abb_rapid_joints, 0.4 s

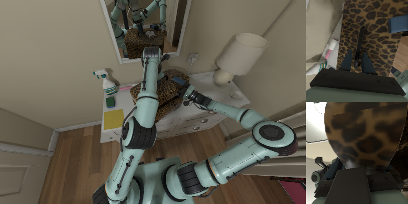R joints 86 28 71 118 85 48 -62, 443 -235 292, 74 66 7, 7 3 -100, 94. L joints 114 -56 110 49 36 79 127, 466 -130 327, 30 -18 -94, -90 -38 -21, 30. Torso joints 315. Camera 24 -15 788, 53 -11 -84, -21 -98 0
T_ROB_R: MoveAbsJ [86.0,28.1,70.7,117.6,85.0,47.6,-61.9], vmax, fine, tool0;
T_ROB_R: g_MoveTo 94.0;
T_ROB_L: MoveAbsJ [114.1,-56.5,110.2,48.5,36.1,79.5,127.3], vmax, fine, tool0;
T_ROB_L: g_MoveTo 30.1;
Set_torso [315.5];

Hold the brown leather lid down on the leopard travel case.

T_ROB_R: MoveAbsJ [85.9,28.0,70.7,117.6,84.9,47.6,-61.7], vmax, fine, tool0;
T_ROB_L: MoveAbsJ [113.9,-56.8,110.2,49.4,36.3,78.6,127.0], vmax, fine, tool0;
T_ROB_L: g_MoveTo 0.1;
